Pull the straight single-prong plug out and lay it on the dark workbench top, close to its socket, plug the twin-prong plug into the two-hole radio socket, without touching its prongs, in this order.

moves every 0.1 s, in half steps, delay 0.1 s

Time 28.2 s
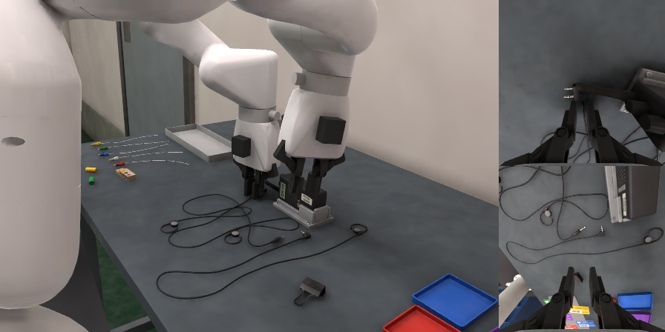C522 R522576412488599492594514531022e470496330 L503602463500600500573500432015e407496457

hold
L500500500500500500485
hold
hold
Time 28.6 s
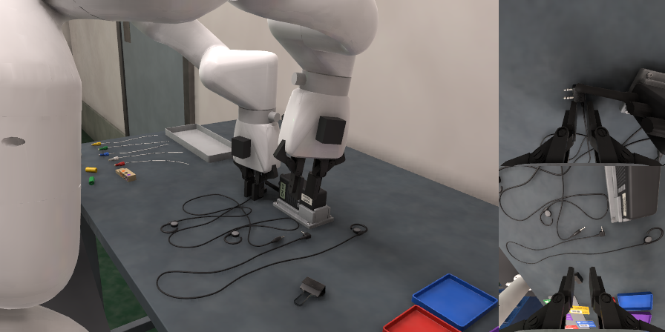C522 R522576412488599492594514531022e470496330 L503602463500600500573500432004e407496457

hold
hold
hold
L496484492499500497500
L490466483499498494500
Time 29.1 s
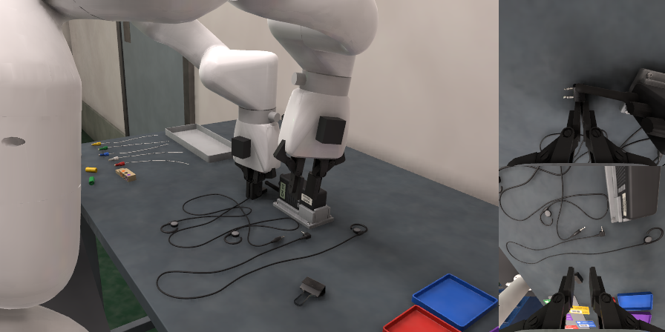C522 R522576412488599492594514531022e470496330 L503602463500600500573500432004e406496457

L495444475495490482500
L500438471490482472500
L506446470487476459500
L511464464484474453500
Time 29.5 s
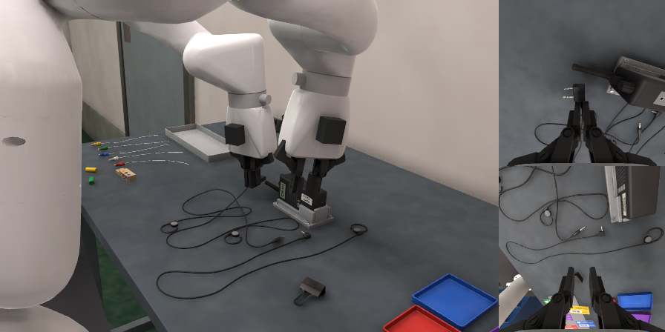C522 R522576412488599492594514531022e470496330 L503589457517599496578484439004e392492455

L509480462484472450500
R499498502 L511482464485472448500
R495492518497502501500 L511488464485470448500
R490484539493506500500 L512488465485470448500
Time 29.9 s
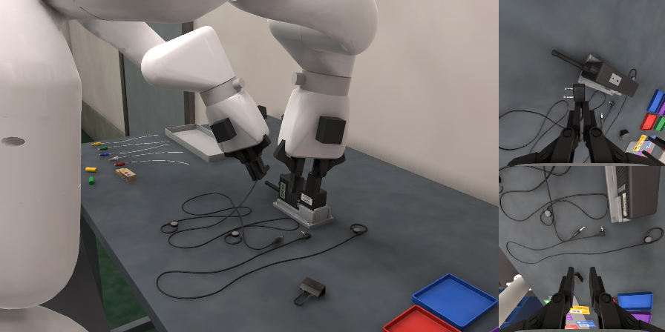C522 R522576412488599492594514531022e471497332 L505585449552585492576450459004e381492453

R481474562489506502500 L511486466486470447500
R479466576486508503500 L508486467486470447500
R479464583484508501500 L509488465486470447500
R478466582484508501500 L511486464485472448500
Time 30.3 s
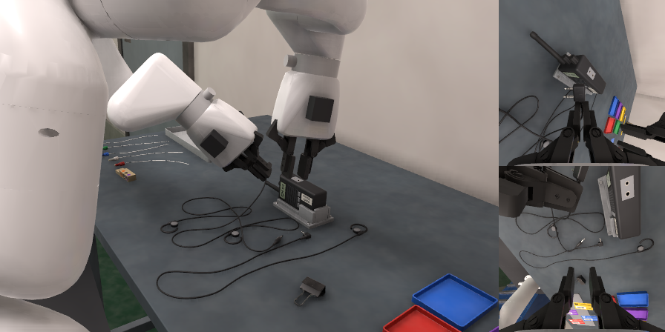C522 R519570426486598484595517524022e475505347 L507581442581559499558420482004e391492452

R481474567487508501500 L508490471488476458500
R486484549490506500500 L505492479491482467500
R483490542492502502500 L506494480494486474500
R485494536493502503500 L504496483494486477500
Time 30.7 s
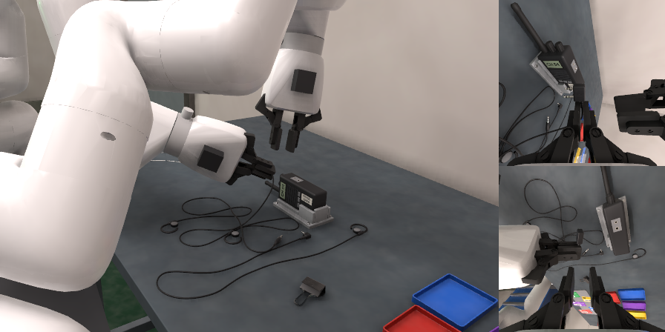C522 R514564439485596477596519518022e480521363 L508578437593535509535406497004e406496445

R489516519493504503500 L504496483493488478500
R497528505 L503498485495490482500
R496522502 L503500492498494489500
hold
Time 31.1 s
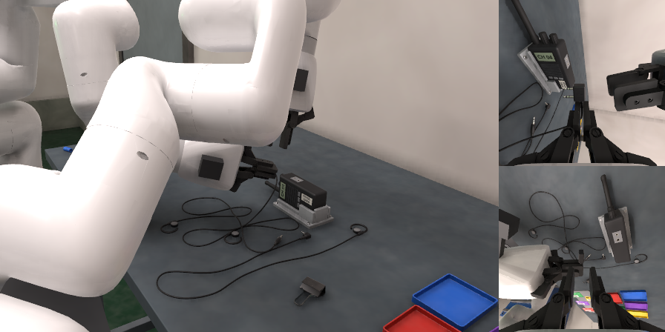C522 R512567444484595474596521516022e482529368 L509577434596522515522402503004e415501439

hold
hold
R497514501e502482487
R494526498502502501500e496468481
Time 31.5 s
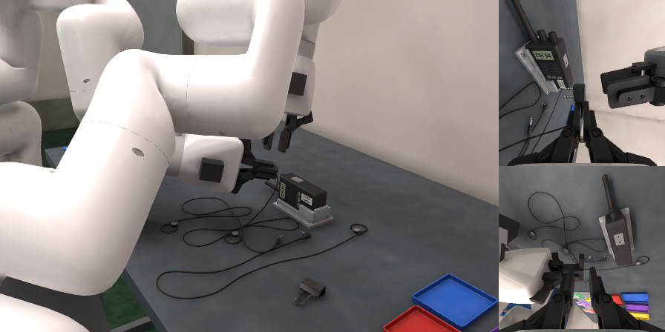C522 R512568444484595474597521516022e482527367 L509577434597521516521402503004e415501439

R493528500
R492522502
R496520499
R497520498
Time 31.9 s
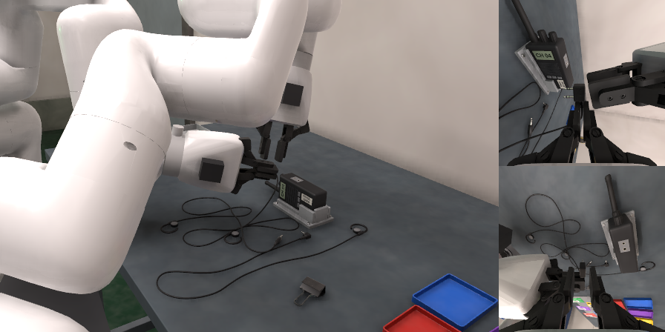C522 R511574444483595475597521515022e481522364 L509577434597521515521402503004e415501439

R497510501
hold
hold
R501500498500500500478
